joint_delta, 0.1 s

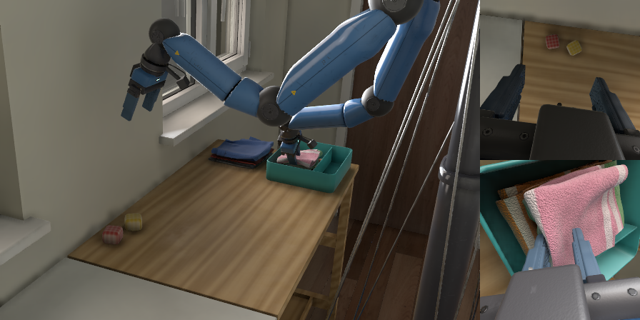R joints 4 9 65 -37 -73 4, 473 -370 87, 3 -58 -82, 3 -82 58, 32. L joints 9 36 88 3 -102 -7, 686 297 412, 38 0 -93, 1 -100 0, 84. Torso joints 841. Base. Camera -154 1469 875, 39 -84 -39, -90 -43 4

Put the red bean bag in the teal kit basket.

R499499508501494497509 B500500500
